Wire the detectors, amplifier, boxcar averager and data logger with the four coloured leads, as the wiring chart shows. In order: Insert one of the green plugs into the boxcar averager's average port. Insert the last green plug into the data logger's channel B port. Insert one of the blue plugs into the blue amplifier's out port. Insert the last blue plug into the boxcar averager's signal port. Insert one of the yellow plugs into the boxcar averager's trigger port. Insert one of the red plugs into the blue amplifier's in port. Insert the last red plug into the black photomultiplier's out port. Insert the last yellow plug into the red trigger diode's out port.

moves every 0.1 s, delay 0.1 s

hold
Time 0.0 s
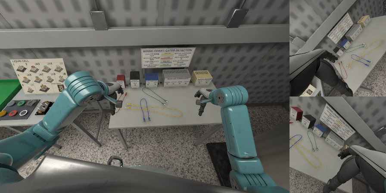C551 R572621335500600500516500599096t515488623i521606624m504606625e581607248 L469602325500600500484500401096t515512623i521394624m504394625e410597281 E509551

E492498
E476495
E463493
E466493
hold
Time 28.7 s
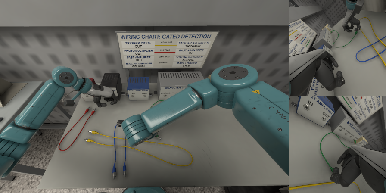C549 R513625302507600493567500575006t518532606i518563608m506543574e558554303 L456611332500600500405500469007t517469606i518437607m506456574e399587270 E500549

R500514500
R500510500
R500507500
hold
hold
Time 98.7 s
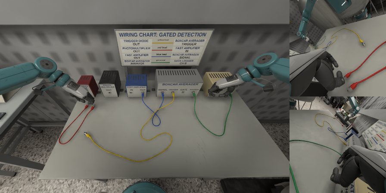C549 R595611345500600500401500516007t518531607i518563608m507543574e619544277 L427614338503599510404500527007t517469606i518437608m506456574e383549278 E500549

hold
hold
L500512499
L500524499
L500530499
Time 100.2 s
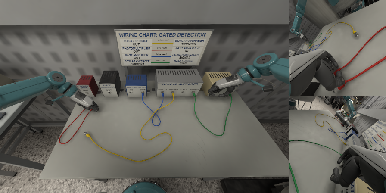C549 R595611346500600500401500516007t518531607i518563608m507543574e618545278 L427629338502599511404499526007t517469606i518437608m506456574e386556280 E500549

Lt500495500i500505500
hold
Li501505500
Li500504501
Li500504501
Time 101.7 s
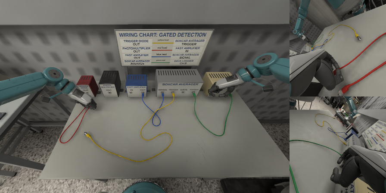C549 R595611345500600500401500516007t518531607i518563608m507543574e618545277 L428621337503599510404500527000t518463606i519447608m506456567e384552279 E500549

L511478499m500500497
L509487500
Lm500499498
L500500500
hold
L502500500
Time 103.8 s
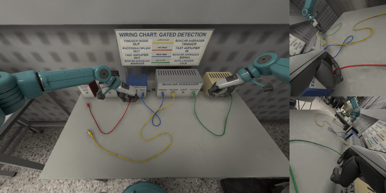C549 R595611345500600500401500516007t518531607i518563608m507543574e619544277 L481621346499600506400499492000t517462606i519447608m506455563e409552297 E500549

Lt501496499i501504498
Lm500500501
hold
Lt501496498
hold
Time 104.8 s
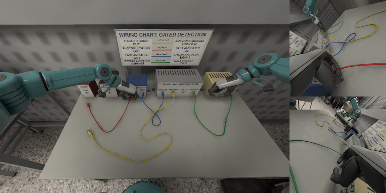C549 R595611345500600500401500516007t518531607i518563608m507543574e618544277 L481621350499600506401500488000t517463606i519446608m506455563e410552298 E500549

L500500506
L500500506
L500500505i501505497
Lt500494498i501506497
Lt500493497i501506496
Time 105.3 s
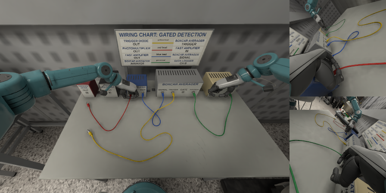C549 R595611345500600500401500516007t518531607i518563608m507543574e618544277 L481621352499600505401499488000t518463606i519447608m506455563e411553298 E500549

Li501507495m500500499
Lt500492496i501508495
Lt500491495
Lt501489494i502510493
L499498506t502484490i503515489m500500501
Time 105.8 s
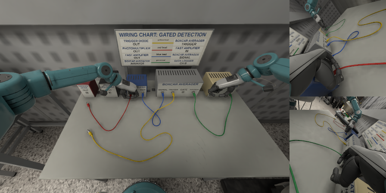C549 R595611345500600500401500516007t518531607i518563608m507543574e618544277 L481621352499600506401499488000t518462606i519447608m506455563e411553298 E500549

L499497509t502482489i504517488
L499496512
L499496513
L499498510m500500499
L498497509
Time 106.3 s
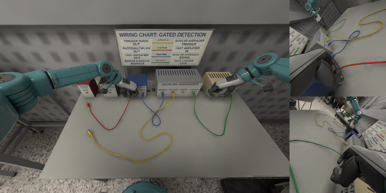C549 R595611346500600500401500516007t518531607i518563608m507543574e618545277 L481621354499600505401499488000t519462606i519447608m506455563e414554299 E500549

hold
hold
hold
L499497506
L499497502
L499497500
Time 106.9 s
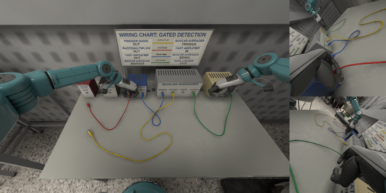C549 R595611345500600500401500516007t518531607i518563608m507543574e618544277 L481620353499600506401499488000t519462606i519447608m506455562e413553299 E500549

L499498499
hold
hold
hold
R488500500 L500499498t502484491i503515489m500500501e498495500
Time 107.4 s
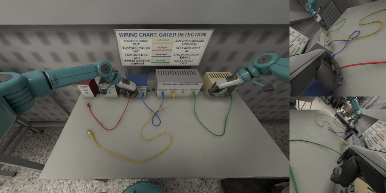C549 R595611345500600500401500516007t518531607i518563608m507543574e618544277 L481620353499600506401499487000t518461606i519447608m506455562e412553298 E500549

R475500499 L500499497t501493496i501506495m500501505
R463500499 L500499496t501504501i500495498m500501509
R454499499 L500499495t501508501i499491500m500501509
R447499500e492495509 L501500494t501508501i499491500
R445500500e489494512 L500500496i499494500
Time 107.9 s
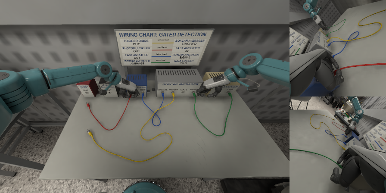C549 R574611345500600500401500516007t518531607i518563608m507543574e617543279 L481620351499600506401500487005t518468607i518439608m506457572e411552298 E500549

R450500500e487496514 L500497496t500501500i500499500m500500502
R457500499 L500493495
R468500499 L500486492
R477500499 L498481489500499500500
R488500500 L492481483500496500500
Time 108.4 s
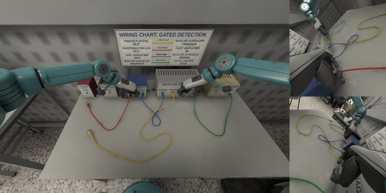C549 R553611345500600500401500516007t518531607i518563608m507543574e611542285 L480614347499600506401500487006t518468607i518437608m506457574e407548297 E500549

L482485479501492500500
L463492486501488500500e464486478
R500500500500501500500 L446498497501486500500e462492473
R500500500 L437502504500486500500e464497470
L435503506500487500500e468500469
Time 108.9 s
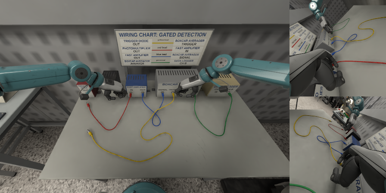C549 R552611345500600500401500517007t518531607i518563608m507543574e611542285 L459611343497600508406500466006t518468607i518437608m506457574e388542285 E500549

L436504506501487500500e473501471
L438506504501487501500e476502471
L445509501501488501500e480503473
L454512498501490501500e486503479
L466513497500492500500
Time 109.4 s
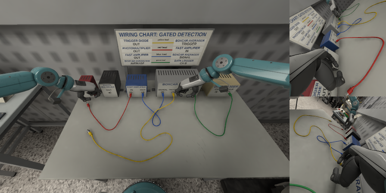C549 R552611345500600500401500517007t518531607i518563608m507543574e611542285 L428615344495600509416500446006t518468607i518437608m506457574e376543270 E500549

L476511497500494500500
L488507498
L497502500
hold
hold
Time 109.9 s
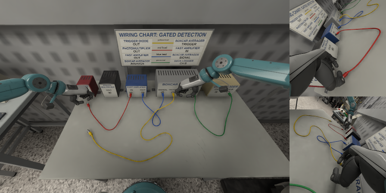C549 R552611345500600500401500517007t518531607i518563608m507543574e611542285 L421618343495600508419500442006t518468607i518437608m506457574e374544267 E500549

L500500500
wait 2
L500509499
L501518499
L501521499
L501519499500499501500
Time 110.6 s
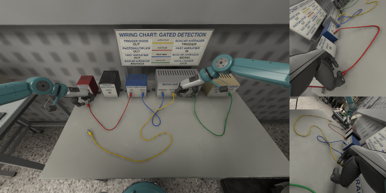C549 R552611345500600500401500517007t518531607i518563608m507543574e611542285 L421624343495600508419500442006t518468607i518437608m506457574e375547268 E500549

L500516499
L500513500500500500500
L500510500
L500507500
L500504500
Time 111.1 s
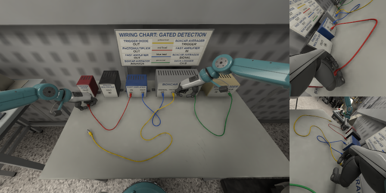C549 R552611345500600500401500517007t518531607i518563608m507543574e611542285 L422630343494600508419500441006t518468607i518437608m506457574e377550269 E500549

hold
hold
Lt500495500i500505500
hold
Li501505500
Li501505500
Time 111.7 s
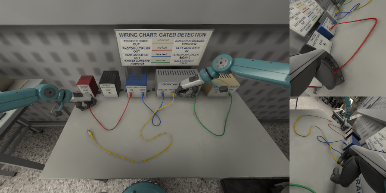C549 R552611345500600500401500517007t518531607i518563608m507543574e611542286 L422631343494600508419500441000t518464607i518442608m506457574e377550270 E500549

Lt500499500i501505500
Lt500503500i499500500
Lt500499498i500502498m500500499
Lt501495496i501504497m500500497
Lt501491496i502508496
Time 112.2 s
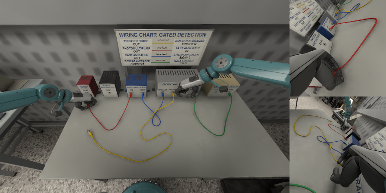C549 R552611345500600500401500517007t518531607i518563608m507543574e611542285 L421631343494600508419500441000t518464605i519446607m507457573e377550269 E500549

Lt501494497i501506497m500500497
L500496500t500497499i500504499m500500497
L500488500t500498499i500503499m500500497
L501479500m500500497
L502472499t500497499m500500497e496485497
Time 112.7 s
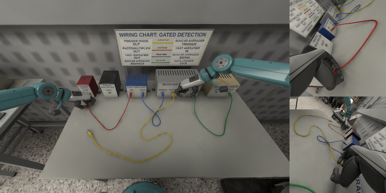C549 R552611345500600500401500517007t518531607i518563608m507543574e611542285 L422626343494600508419500441000t518464606i519446607m507457568e376548268 E500549

L504471499m500500497
L509476497
L510484497m500499498
L505493498
hold
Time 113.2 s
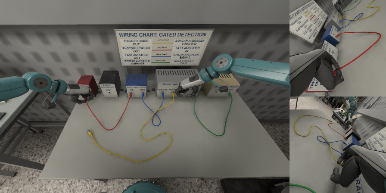C549 R552611345500600500401500517007t518531607i518563608m507543574e611542285 L425615342494599508419500441000t518464606i519446607m507456565e374543267 E500549

L500500500
hold
L505500500500504499500
L513500498500510499500
L524500497499517500500
L533500496499524500500
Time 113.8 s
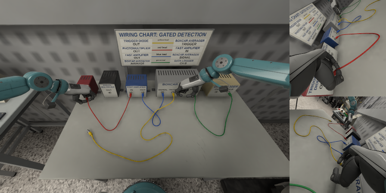C549 R552611345500600500401500517007t518531607i518563608m507543574e611542285 L429615341496600508414500450000t518464606i519446607m507456564e376544270 E500549

L537500496498528499500
L536501496498528499500
L531502499498525499500
L525505503499518500500t500496498i500504498m500499499e521505522
L517510507500511500500e519505518
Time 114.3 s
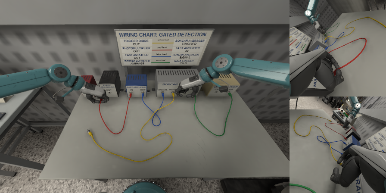C549 R552611345500600500401500517007t518531607i518563608m507543574e611542285 L447616340500600506400501495000t518464606i519446607m507456564e387548283 E500549

L508514514
L502514516
L500509515
L500503511
hold
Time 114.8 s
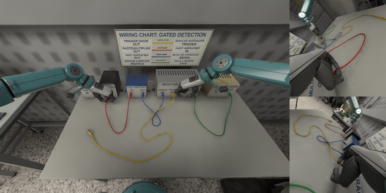C549 R552611345500600500401500517007t518531607i518563608m507543574e611542285 L450622347501600506400501501000t517464606i519447607m507455563e394552288 E500549

hold
hold
hold
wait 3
L500499503503498500500
L500498506506496501500
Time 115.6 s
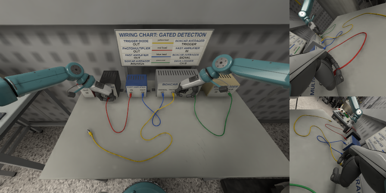C549 R552611345500600500401500517007t518531607i518563608m507543574e611542286 L450622347501600507400500501000t517464606i519447607m507455563e394552288 E500549

L500499506506496501500
L500499505504497500500
L500500505502498500500
L500500505501499500500
L500500505
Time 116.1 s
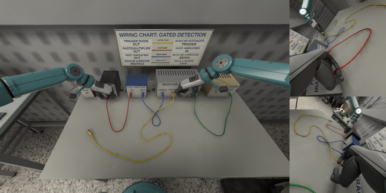C549 R552611345500600500401500517007t518531607i518563608m507543574e611542286 L450621351499599514400500495000t518464606i519447607m507455563e393552287 E500549

L500500505
L500500504i501504498
Lt500495498i501505498
Lt500494497i501506497
Lt500493497m500500499
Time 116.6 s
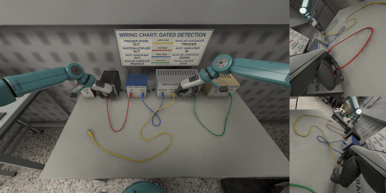C549 R552611345500600500401500517007t518531607i518563608m507543574e611542286 L450621352499599515400500495000t518464606i519447608m507455563e393552288 E500549

Lt500492496i501507496
Lt501491496i502508496
L500499503t501490495i502509495
L500499506t502484491i503514490m500500501
L501498508t501482490i501516489
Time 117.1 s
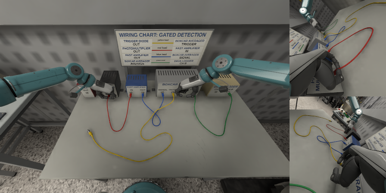C549 R552611345500600500401500517007t518531607i518563608m507543574e611542286 L450621352499599515400500495000t519463606i520447608m507455563e394552288 E500549

L501498511
L500497513
Lt501483490i503517488m500500499
hold
hold
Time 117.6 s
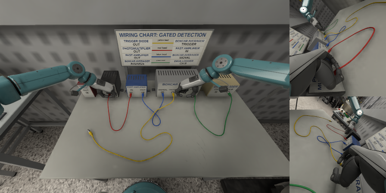C549 R552611345500600500401500517007t518531607i518563608m507543574e611542286 L450621354499599514400500495000t519462605i520447608m507455563e396553290 E500549

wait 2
L500498505
L500498502
L500498500
L500499499
hold
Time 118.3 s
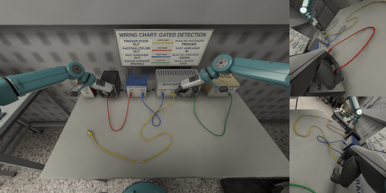C549 R552611345500600500401500517007t518531607i518563608m507543574e611542286 L450621353499599515400500495000t518462606i519447608m507455562e394552288 E500549

L500499500
Lt502486492i503514491
Lt501490495i502510494m500500499
Lt501492496i502509495
hold
L500500500i502509495m500500501
L500500499t500495497i501504496m500501503
L500499497t500501499i500496498m500500507e497496499
L500497496t500506501i499491499m500501506e496494498
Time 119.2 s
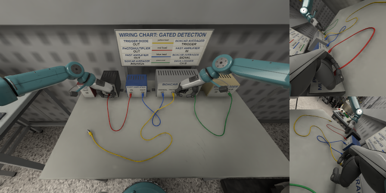C549 R552611345500600500401500517007t518531607i518563608m507543574e611542285 L450620353499599515400500495000t518463606i519446608m507456564e394551288 E500549

L500493495t500507502i499491500m500501508
L500486492t500505501i499494501
L500482487500499500500m499500505
L499482479500493500500t500500499
L495486469499486500500m500500501
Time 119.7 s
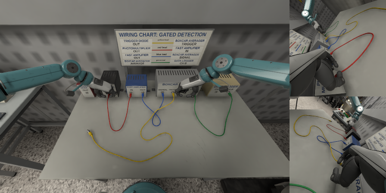C549 R552611345500600500401500517007t518531607i518563608m507543574e611542285 L450614348499599515400500493007t518469607i518437608m506457574e388546284 E500549

L488491459498480500500e469481467
L482497452498475500500i500501500
L480503449498473499500
L481506449498474498500
L484510454498477498500
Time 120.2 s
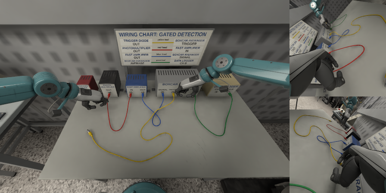C549 R552611345500600500401500517007t518531607i518563608m507543574e611542285 L442612324493599511412499453007t518469606i518437608m506457574e371540261 E500549

L487512462498480499500
L490511472498485499500
L494509481499489499500
L497505490
hold
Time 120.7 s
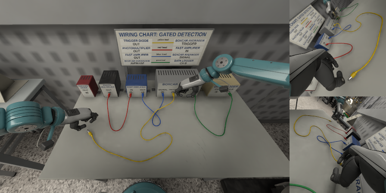C549 R552611345500600500401500517007t518531607i518563608m507543574e611542285 L436617308493600507429500429007t518469606i518437608m506457574e367543248 E500549

hold
hold
L500500500
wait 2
L502510494
L505519488500499500500
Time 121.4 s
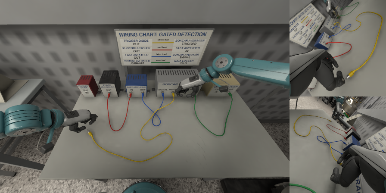C549 R552611345500600500401500517007t518531607i518563608m507543574e611542285 L436618306493600507429500429007t518469606i518437608m506457574e367544248 E500549

L505521486
L505520488
L503518492
L501516497
L500512499
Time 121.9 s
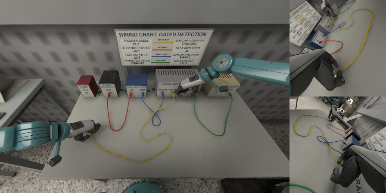C549 R552611345500600500401500517007t518531607i518563608m507543574e611542285 L438629301493600507430500429007t518469606i518437608m506457574e368548250 E500549

L500508500
L500504500500500501500
hold
Li500499501
hold
Lt500498500i500502501
Lt500495500i500504501
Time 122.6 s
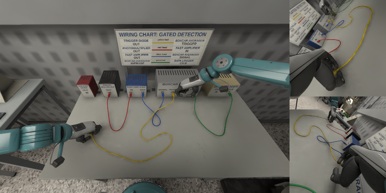C549 R552611345500600500401500517007t518531607i518563608m507543574e611542285 L438630301492599507430500429006t518468606i518438607m506457574e368548251 E500549

hold
Li500504500
Lt500498500i500504500
Li500504501
Lt500498500i500504501
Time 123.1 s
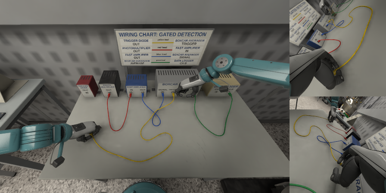C549 R552611345500600500401500517007t518531607i518563608m507543574e611542285 L438630301493599507430500429000t518463606i519444607m506457574e368548251 E500549

Lt500501499i500501500
Lt501497498i501503498m500500498
Lt501494496i501505496m500500497
L499500499t501493496i501505497m500500497
L499493501t501493496i501507497m500500497
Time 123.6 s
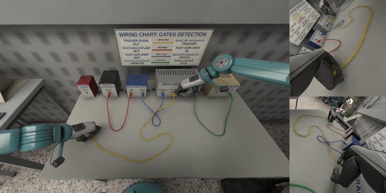C549 R552611345500600500401500517007t518531607i518563608m507543574e611542285 L438631301492599507430499429000t518462605i519445606m507457571e368548251 E500549

L499484503m500500497
L497474507t501496499i501504499m500500497
L496468509t500498500i500502500m500500497
L496471506m500500497
L496478503t500497499i500503499m500500497
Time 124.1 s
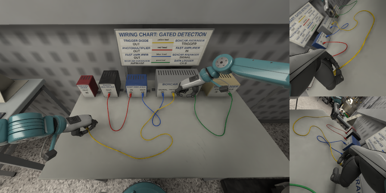C549 R552611345500600500401500517007t518531607i518563608m507543574e611542285 L437618304492599507430499429000t518463606i519445608m507457567e366544247 E500549

L497488501i501504498
Lm500499498
L500500500
hold
L500500501500502500500
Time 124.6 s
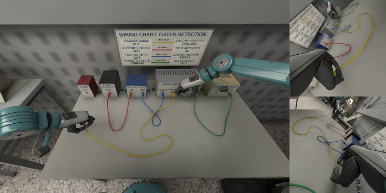C549 R552611345500600500401500517007t518531607i518563608m507543574e611542285 L436614304492599507430499429000t518463606i519446608m507456564e366543245 E500549

L495501509499507499500
L489501518499512499500e501494507
L484500526499517500500
L482499531499521500500t500495498
L480500534499523499500t501494497i501505497
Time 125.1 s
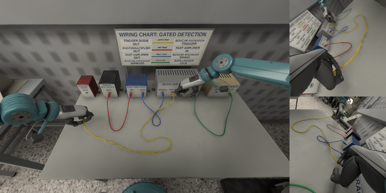C549 R552611345500600500401500517007t518531607i518563608m507543574e611542285 L430615315494600506414498448000t518463606i519446608m507456564e367541251 E500549

L479500537499525499500t501493497i501506497m500499499
L479500538499526499500t501493496i501507496e514508534
L481500537499527499500t501492496i501508496e518511537
L483502533499524499500e522510540
L486505530500517500500
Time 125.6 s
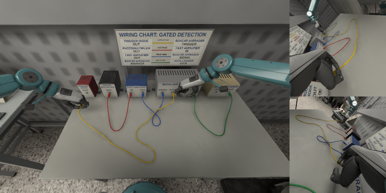C549 R552611345500600500401500517007t518531607i518563608m507543574e611542285 L420615334500600505400500492000t518462606i519446608m507455563e376544269 E500549

L490508526501510501500t501492496i502508495
L494513521
L497514519
L499511516t501493497i500507496
L500505513500500500500t500496498i499504497
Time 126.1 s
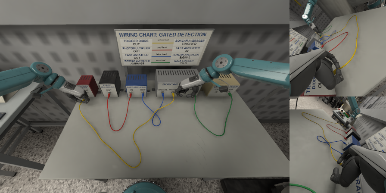C549 R552611345500600500401500517007t518531607i518563608m507543574e611542285 L417621346500600506400500501000t518462606i521446608m507455563e385550281 E500549

L500501507t500497499i499504498
hold
hold
Lm500501501
hold
hold
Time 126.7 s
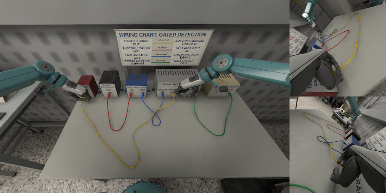C549 R552611345500600500401500517007t518531607i518563608m507543574e611542285 L417621347500600506400500501000t517462606i519446608m507456564e387550282 E500549

hold
L500499502501496500500
L500498505501492500500
L500498505501492500500
L500498505501494500500
L500499505
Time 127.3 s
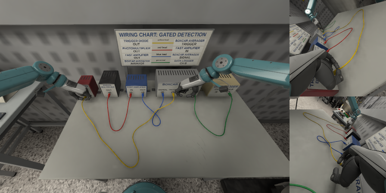C549 R552611345500600500401500517007t518531607i518563608m507543574e611542285 L417621349499600507400500492000t517462606i519446608m507456564e386550281 E500549

L500500505
L500500505
L500500505
Lt501495498i501505497
L500499503t501494497i501506496m500499499
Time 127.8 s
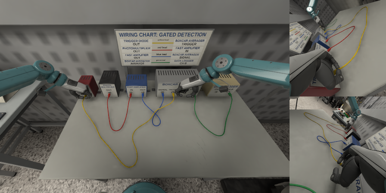C549 R552611345500600500401500517007t518531607i518563608m507543574e611542286 L417621351499600507400500491000t518462606i519446608m507456564e387550283 E500549

Lt500493497i501507496
Lt500492496
Li501508495
Lt501491496i502509495
Lt501489494i502510493
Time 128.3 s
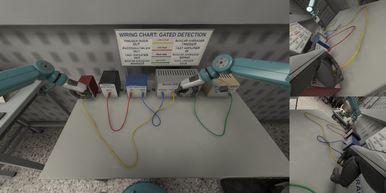C549 R552611345500600500401500517007t518531607i518563608m507543574e611542286 L417621351499600507400500491000t518462606i519446608m507455563e387550283 E500549

L500499506t502484490i503515489m500501501
L500499508t502482489i501517488
L501498510
L500497512m500500499
hold
